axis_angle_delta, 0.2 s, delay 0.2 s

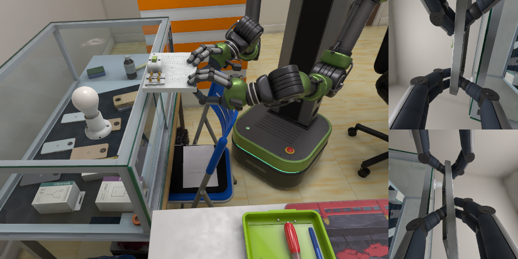R 659 -35 936, 98 -2 21, -20 22 95, 0, tips 0 -10 143, 12 8 146, -12 4 145. L 729 27 933, 58 -76 30, 20 -22 -95, 0, tips 0 8 143, 12 -8 145, -12 -7 145. Camera 1120 434 1303, -50 -53 -69, -69 72 -6

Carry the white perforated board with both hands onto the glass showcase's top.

right position: 4.9 -8.3 -1.2; rotation: 0.00 0.04 -1.00 2.5; gripper: 0.0; thumb: 0.0 1.4 -0.6; index: 0.0 -2.2 -1.3; middle: 0.0 -1.1 -0.5
left position: 5.0 -8.6 -1.1; rotation: 0.10 0.10 -0.99 2.2; thumb: 0.0 -1.2 -0.5; index: 0.0 1.6 -0.8; middle: 0.0 1.5 -0.8
